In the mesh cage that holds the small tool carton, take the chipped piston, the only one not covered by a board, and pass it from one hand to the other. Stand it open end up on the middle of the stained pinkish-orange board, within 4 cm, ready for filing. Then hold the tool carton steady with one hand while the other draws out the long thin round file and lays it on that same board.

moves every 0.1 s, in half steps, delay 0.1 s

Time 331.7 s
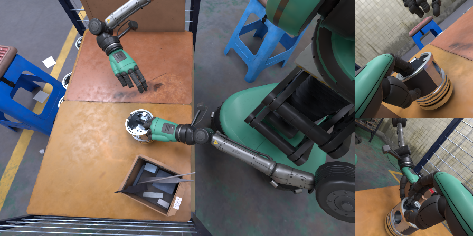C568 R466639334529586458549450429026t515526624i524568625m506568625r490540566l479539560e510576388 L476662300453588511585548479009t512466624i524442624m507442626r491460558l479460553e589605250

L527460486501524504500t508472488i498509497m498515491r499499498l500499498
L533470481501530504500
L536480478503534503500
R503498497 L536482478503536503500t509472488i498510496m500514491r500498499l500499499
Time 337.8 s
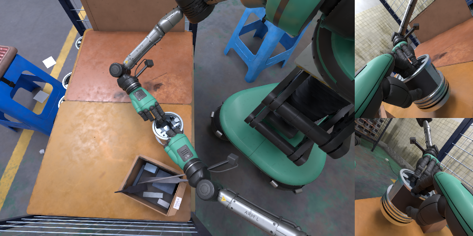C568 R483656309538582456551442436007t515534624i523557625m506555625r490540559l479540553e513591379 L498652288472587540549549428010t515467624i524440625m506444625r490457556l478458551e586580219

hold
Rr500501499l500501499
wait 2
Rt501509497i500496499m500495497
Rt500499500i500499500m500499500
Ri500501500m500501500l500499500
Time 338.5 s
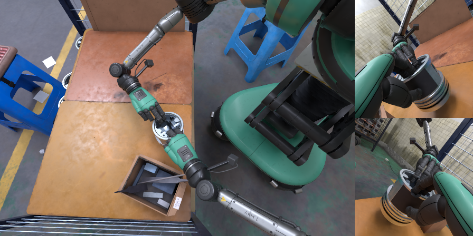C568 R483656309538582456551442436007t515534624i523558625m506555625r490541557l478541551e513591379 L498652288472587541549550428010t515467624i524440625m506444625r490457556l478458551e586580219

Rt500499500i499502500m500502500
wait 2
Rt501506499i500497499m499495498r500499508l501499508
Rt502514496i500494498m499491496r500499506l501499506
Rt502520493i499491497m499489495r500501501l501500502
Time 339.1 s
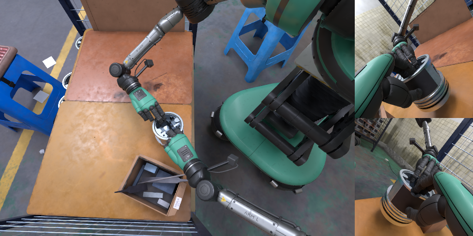C568 R483656309538581456551442436010t515533624i523559625m506556625r490540561l479539555e513592379 L498652288471587541549550428010t515467624i524440625m506444625r490457556l478458551e586580219

Rt502522492i499491497m499488494r500500497
Rt503524491i499490497m499487494r500500497l501501498
Rt502518494i499493498m499490495r500500497l500501498
Rt503521492i499492497m499489494l500500498
Rt502519493i499493497m500490495r500501497l500500498
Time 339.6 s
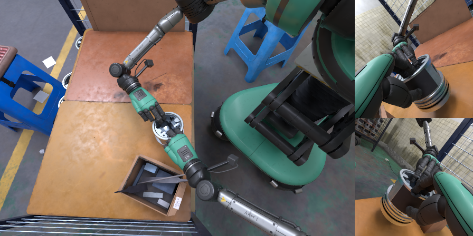C568 R483656309538582456551442436007t515534624i523558624m506555625r490541559l479541554e513592379 L498652288471587541549550428010t515467624i524440625m506444625r490457556l478458551e586580219

Rt503521492i499492497m500489494l500501498
R500494500t503525489i498490496m499487493
R500490500t502518494i499493498m499490495r499501499l500501499
R500486500l500501499
R500484500t503521492i499492497m500489494r499501499
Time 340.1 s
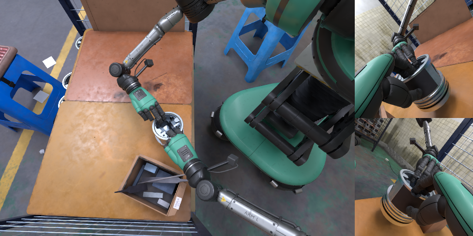C568 R483655309538582456551442436007t514535624i523558624m506555625r490542556l478541552e513591380 L498652288471587541549550428010t515466624i524440625m506444625r490457556l478458551e586580219

R502486499t503524490i498490496m499488493
Rt503527488i498489495m499487492r500501500
Ri498489496 L502494499503500501500
Rm498487493 Lt504470487m500511494
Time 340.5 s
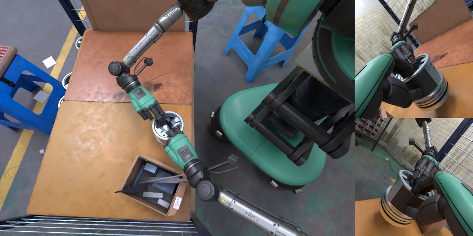C568 R483654309537582457551443436007t515534624i523558624m507555625r490543556l478542551e513590381 L498651288471586541549550429009t515466624i524441625m506444625r490457556l478458551e586580219

hold
hold
L502492499503500503500
hold
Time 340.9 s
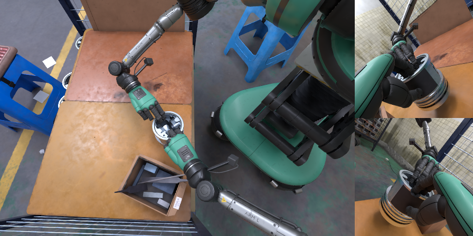C568 R483654309537582457551443436007t515534623i523558624m506555625r490543556l478542551e513590381 L498651288472586541549550429009t515466624i524441625m507444625r490457556l478458551e586580219

hold
hold
L501500502500500500500t502481493i499506498m499507496
Lt500497499i500501499m500501499
Lt500501500i500499500m500499500
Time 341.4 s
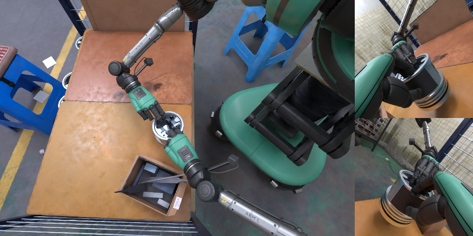C568 R483654309537582457551443436007t515534623i523558624m506555625r490543556l478542551e513590381 L498651288472587541549550429009t515466624i524441625m507444625r490457556l478458551e586580219

Lt500501500i500498500m500499500
Lt500501500i500497501m500498500
L502498499500500500500t500502500m500497500
Lt500507500i500493501m500491500r500502502l500501502
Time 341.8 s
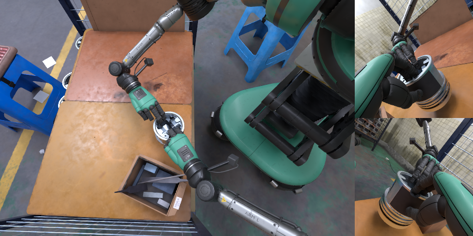C568 R483654309537582457551443436008t514533624i523558624m506555626r490543556l478542551e513590381 L498651288471586542549551429014t515469624i524439625m507442625r490457556l478458551e586580219

Li500494500m500491500r500501504l500501503
Lt500504500m500491501r500503505l501502506
Lm500493501r500501506l501501503
Lt500499500l501502504
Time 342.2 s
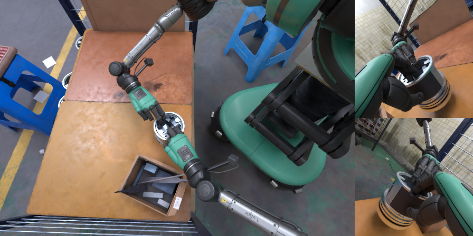C568 R483654309537582457551443436008t513533624i523558624m506555626r490543556l478542551e513590381 L498651288472586542549550429027t515475624i524433625m507434625r490459559l478459553e586580219

L501492502498500501500m499498500r500499503
L501482504r500500502l500501503
L501468504i499500500m499501500r500500502
L501456504t500505500i499495500m500497500
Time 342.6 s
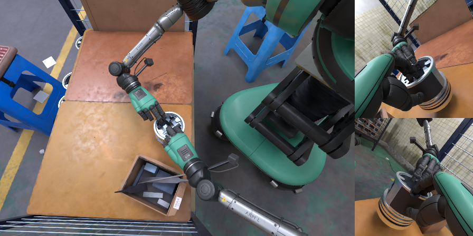C568 R483654309537582457551443436008t513533624i523558624m506555626r490543556l478542551e513590381 L498650288471587541549550429029t515475624i524432625m506429625r490459564l479461558e586579218

Rt507529488i498490496m499486491 L501448504t500511500i500489500m501492500r500500501
R498490507497504497500 L503446501500498500500t500512500i500488500m501490500
R497490514497508497500 L507450491499494503500
R495492526497514499500 L512456476498490507500
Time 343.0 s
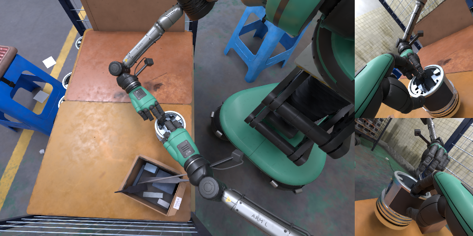C568 R483654310537582456550443435008t513533624i523557624m509555626r490543556l478542551e513590381 L498640289471587541549550429047t515483625i524422625m506422626r490460566l478461559e586572215

R491492538497524499500 L518464463497486510500t500502500
R487490550499530498500 L522472455497482510500
R484484559499534498500 L523476453498480511500
R485484561497536499500 L524476450498480511500
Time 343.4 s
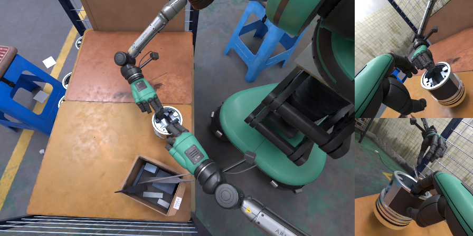C568 R481654317529582451540443428009t513532624i523557624m509555626r490543556l478542551e516585389 L501632282462586536554551433054t515488625i524419625m507419625r490460566l478461559e594569206

R486488559497536497500t508529487i499491497m496485490 L523476448496478512500
R486490559497536497500 L524480450496478512500
R486490559497536499500 L524486450496480512500
R486490559497536499500 L523494448498480511500
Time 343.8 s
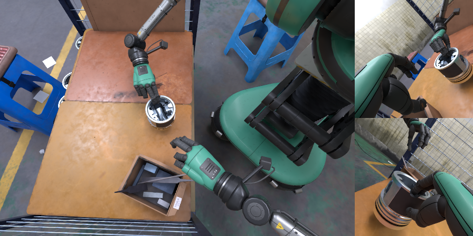C568 R477653329516583446519444420009t514532624i524557624m510555626r490543556l478542551e522577398 L505628270450582526559555441054t515488625i524419625m507419625r490460566l478461559e608573199

R485490557497536499500 L523504448498478511500
R485492557498536501500 L524512450496478512500
R485492557498536501500 L522518451496480512500
R486492559498538501500t508530488i498491497m495484490 L521520449496480512500
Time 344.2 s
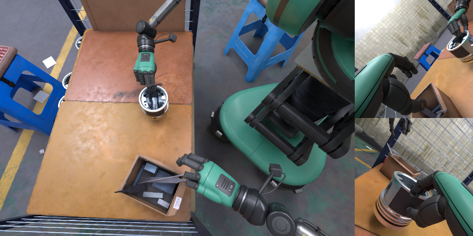C568 R474653340503583445500445417009t514532624i524557624m510555626r490543556l478542551e533576405 L509628260441579518563558448054t515488625i524419625m507419625r490460566l478461559e623582197

R486494559496538501500 L521520449496478512500
R487494556496536501500 L520522452496478512500
R487494556498536501500 L515526456496478512500
R487494556498536501500 L506530464496478512500
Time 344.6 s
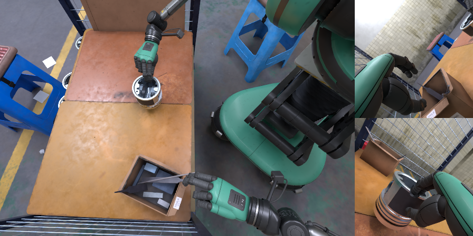C568 R470654354485583447475445420009t515532624i524558624m510555626r490543556l478542551e544576408 L514633248432573504565563457054t515488625i524419625m507419625r490460566l478461559e638595203

R487494556496536501500 L495536474497478514500
R486494554496536501500 L485542484497478514500
R486492554498536501500 L478548491496478512500
R486492554499536503500 L474546495497480510500
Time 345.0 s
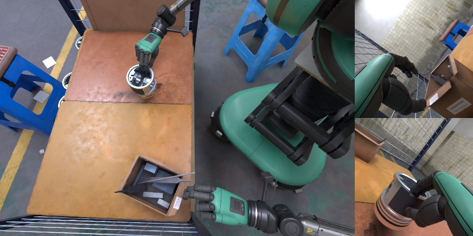C568 R466655366472584453455445430009t516532624i524558624m510555626r490543556l478542551e553577409 L513641241426567491565567466054t515488625i524419625m507419625r490460566l478461559e645611220

R487494556499536503500 L479538495497484510500
R488494554499536503500t508531487i498491497 L486528497498488507500
R486492554499536503500 L493516498500492504500
R486492554497536503500 L497504499499496503500
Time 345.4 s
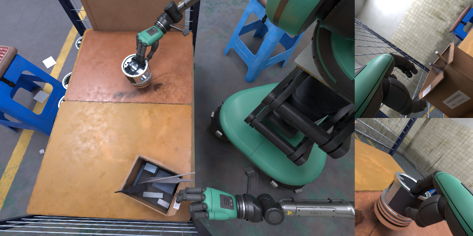C568 R462655378461584463437446443009t516532624i524558624m510554626r490543556l478542551e561578409 L508650240424562482565571472054t515488625i524419625m507419625r490460566l478461559e643621242

R486494554500536504500 L500500500
R486494552500536504500
R487494550500536504500
R487496545500532504500t503531487
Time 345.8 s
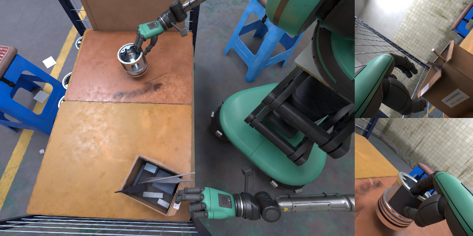C568 R459656388454585474426447459009t519531624i523558624m509553625r490543556l478542551e567582407 L508651240424562480565571473054t515488625i524419625m507419625r490460566l478461559e643622246

R492502535500524504500
R497506525500516504500t501531487m496488492
R499508513499510503500
R500504504t500531487m497489493
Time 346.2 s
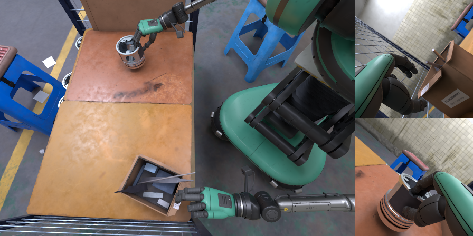C568 R456658398449584485419447476009t520531624i523559625m508552624r490543556l478542551e570586405 L508651240424562480565571473054t515488625i524419625m507419625r490460566l478461559e643622246

R502498499500500504500m498490494
hold
Rt500532486m499491494
R502490499500500506500t500531487
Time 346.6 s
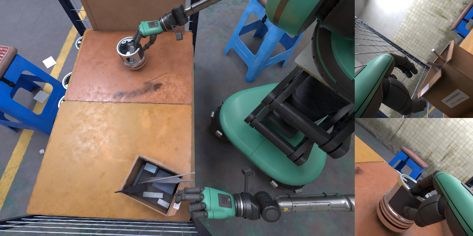C568 R455660399449585486418447478009t519531624i523559625m506553625r490543556l478542551e570588404 L508651240424562480565571473054t515488625i524419625m507419625r490460566l478461559e643622246

hold
hold
R503490501496500506500t500531487m498488493
R503494501493500509500
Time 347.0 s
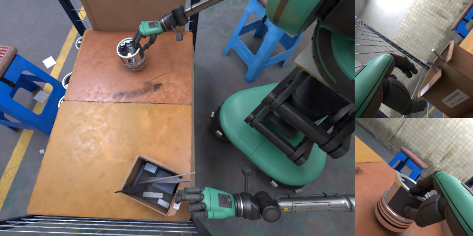C568 R455660399448584486419446477010t517532624i523559625m507554625r490543556l478542551e570588403 L508651240424562480565571473054t515488625i524419625m507419625r490460566l478461559e643622246

R502498499492500514500
R502500499490500514500
R502500499490500514500
R504500499
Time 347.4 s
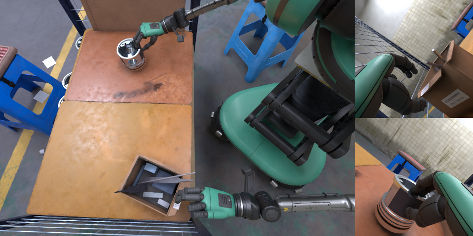C568 R455661399443580482422441480010t514532624i523559625m506555626r490543556l478542551e570593401 L508651240424562480565571473054t515488625i524419625m507419625r490460566l478461559e643622246

R504502499
R502502499
R502502499
R503504501
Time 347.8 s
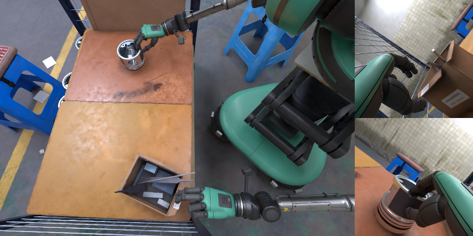C568 R455663398441578480424438482010t514532624i523559625m506555626r490543556l478542551e569595399 L508651240424562480565571473054t515488625i524419625m507419625r490460566l478461559e643622246

R502506499
R502506499
R502508499
R503494501499500503500
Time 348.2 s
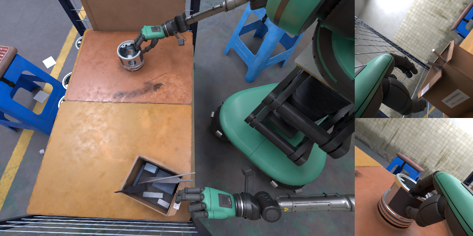C568 R455665399441578480424437482009t515534624i523560625m506555626r490543556l478542551e568597398 L508651240424561480565571473054t515488625i524419625m507419625r490460566l478461559e643622246

Rt503527488i499486495
hold
R502494499
Rt502527488i498488496
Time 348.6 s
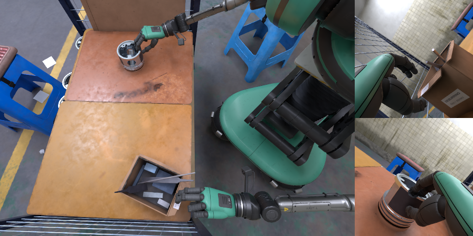C568 R455665399441578479424437483008t515534623i524561625m506556626r490543556l478542551e568596398 L508651240424562480565571473054t515488625i524419625m507419625r490460566l478461559e643622246

R502494499
R503492501
hold
R502492499500500504500
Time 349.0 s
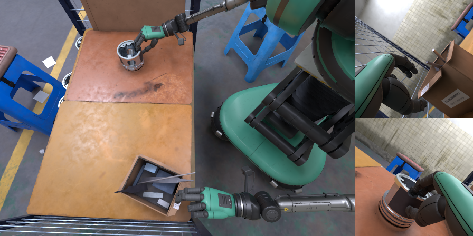C568 R455664399441578479424438483008t515534623i525560625m506556626r490543556l478542551e569596398 L508651240424562480565571473054t515488625i524419625m507419625r490460566l478461559e643622246

hold
hold
R503492501
hold
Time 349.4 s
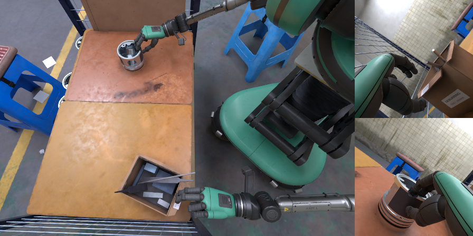C568 R455664399441578479424437483008t515534623i525560625m506556626r490543556l478542551e569596398 L508651240424562480565571473054t515488625i524419625m507419625r490460566l478461559e643622246

hold
hold
R499498498500500500500t502524491i497489497
Rt501511497i499495499m500494497
Rt500499500i501500500m500501500
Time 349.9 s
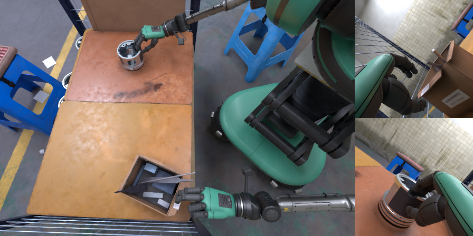C568 R455665399441578479423438483009t515534624i524560625m506556626r490543556l478542551e569596398 L508651240424561480565571473054t515488625i524419625m507419625r490460566l478461559e643622246

Ri501501500
Rt500499500i500501500m500502500
R503500501t500499499i500502499m500502499
Rt500498499i500503499m500504499
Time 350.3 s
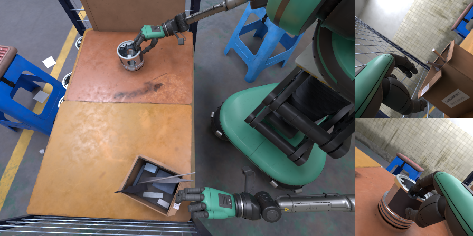C568 R455664398441578479424438483014t515531624i525563625m506558626r490543556l478542551e569596398 L508651240424561480565571473054t515488625i524419625m507419625r490460566l478461559e643622246

Rt500491500i500510500m500513499r500498503l501498502
Rt500492501i499509501r500499503l500499503
Rt500495501i499504501m500508500r500498506l500499504
Rr500499504l500499503
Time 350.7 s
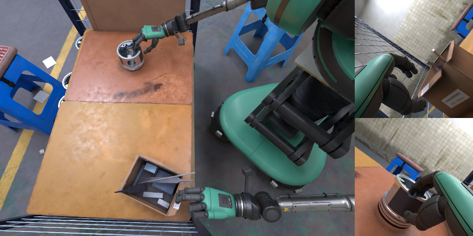C568 R455664399441578479424437483030t515524624i525571625m506568625r490542558l478541553e569596398 L508651240424561480565571473054t515488625i524419625m507419625r490460566l478461559e643622246

R500498500l501497504
R499494498502500499500m500501500r500500502l501498503
R499482498r500500502l501499503
R500470500m500499500r500500502
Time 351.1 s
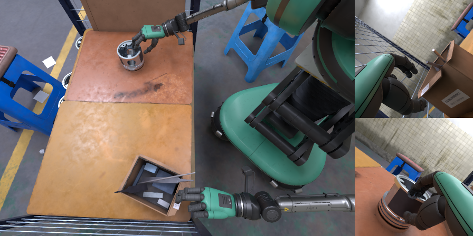C568 R455663398441578480424438482033t515523624i524571626m506571625r490541563l479538558e569596398 L508651240424561480565571473054t515488625i524419625m507419625r490460566l478461559e643622246

R500454500m500499500r500500502
R500442500t500501500i500498500r500500502l500501501
R499438492500496500500
R499440481497494499500t501507499i499496499m500497499r500499500l500501500
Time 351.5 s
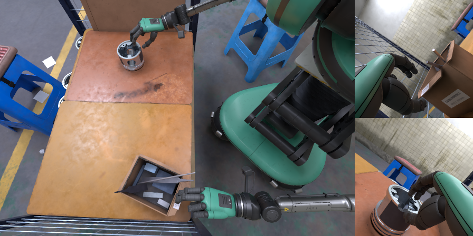C568 R455653398441578480424438482031t515523624i524570626m506570625r490541566l479539559e572591402 L508651240424561480564571473054t515488625i524419625m507419625r490460566l478461559e643622246

R502456459492490497500t500503500i500498500m500497500r500499500
R504478437488484496500t500504499i500497499
R504498415486478497500t500498500i500501500m500501500
R508508403483476496500t500501500i500499500m500499500
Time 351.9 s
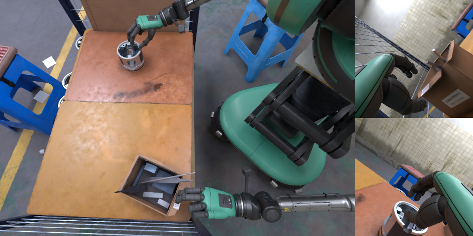C568 R456646387445578470424438479024t515528624i524566625m506568625r490540566l478539559e573583405 L508651240424561480564571473054t515488625i524419625m507419625r490460566l478461559e643622246

R511512398483476494500t500506499i499497500m500497499r500501498l500500499
R514510394481474494500t501512497i499494498m500494498r500500497l501500497
R517510397483474494500t500498500i500501500m500500501r500500501l500500501
R520508400483474494500t499494502m500502501l500500501
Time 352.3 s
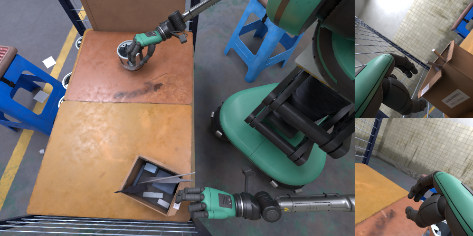C568 R459648365455575451426438473013t516535622i523562624m506564624r490540564l479539557e568584406 L508651240424561480565571473054t515488625i524419625m507419625r490460566l478461559e643622246

R521506402483476494500t499492502r500500502
R523504404483476494500
R525504403485476493500
R530504403485476493500
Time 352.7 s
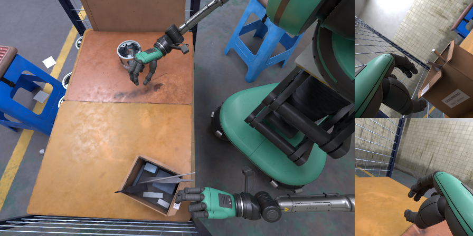C568 R464649343469570435429438467024t515527624i523566625m506567625r490540566l478539559e562586405 L508651240424561480565571473054t515488625i524419625m507419625r490460566l478461559e643622246

R532504403483476496500
R536502403483474496500
R539502404483474494500
R539500406483474494500e468528478
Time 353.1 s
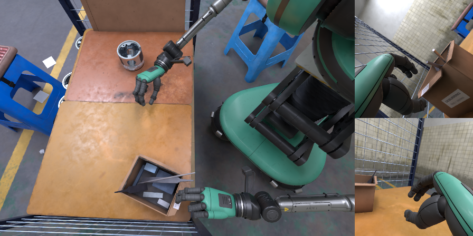C568 R472650321485562423433436462024t515527624i523566625m506567625r490540566l478539559e555590403 L508651240424561480565571473054t515488625i524419625m507419625r490460566l478461559e643622246

R542500407483474494500
R545498408483474494500
R548496411480474493500
R551496414480472493500
